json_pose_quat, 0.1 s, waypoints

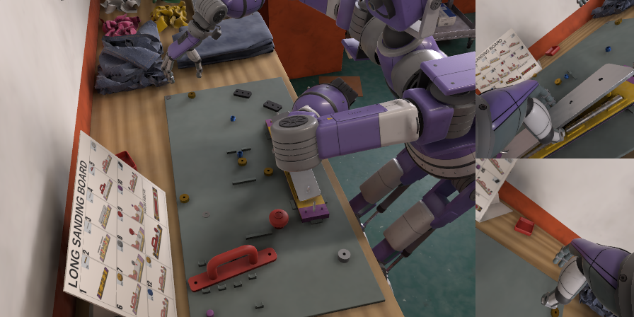R 571 -351 161, 0 -1 -100, 100 0 0, 66, tips 15 6 124, 21 87 125, 4 88 125, -13 88 122. L 319 -47 50, 3 0 -100, -100 2 -3, 42, tips 15 -19 123, 21 -75 125, 4 -76 125, -12 -77 121. Base. Camera 587 812 915, -9 -71 -70, -98 19 -7
{"right": {"position": [0.571, -0.351, 0.161], "rotation": [0.002, 0.706, 0.708, -0.001], "gripper": 0.066, "thumb": [0.015, 0.006, 0.124], "index": [0.021, 0.087, 0.125], "middle": [0.004, 0.088, 0.125], "ring": [-0.013, 0.088, 0.122]}, "left": {"position": [0.319, -0.047, 0.050], "rotation": [0.010, -0.701, 0.713, -0.013], "gripper": 0.042, "thumb": [0.015, -0.019, 0.123], "index": [0.021, -0.075, 0.125], "middle": [0.004, -0.076, 0.125], "ring": [-0.012, -0.077, 0.121]}, "base": [0.000, 0.000, 0.000]}

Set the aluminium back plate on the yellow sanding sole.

{"right": {"position": [0.571, -0.351, 0.162], "thumb": [0.014, 0.007, 0.124], "index": [0.022, 0.087, 0.126]}, "left": {"position": [0.318, -0.046, 0.045], "rotation": [0.004, -0.698, 0.716, -0.017], "gripper": 0.024, "thumb": [0.016, -0.037, 0.120], "index": [0.020, -0.057, 0.121], "middle": [0.004, -0.065, 0.122], "ring": [-0.012, -0.073, 0.121]}}
